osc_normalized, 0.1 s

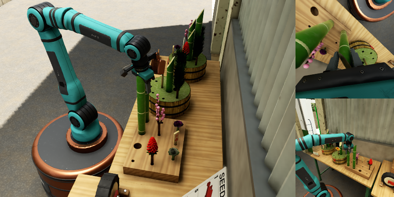R 452 -165 254, 13 11 -98, -67 75 0, 37. Camera 525 -1152 971, -5 79 -62, 100 6 0

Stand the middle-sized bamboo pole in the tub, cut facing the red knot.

[0.000, 0.000, 0.000, 0.000, 0.000, 0.000, 0.47]
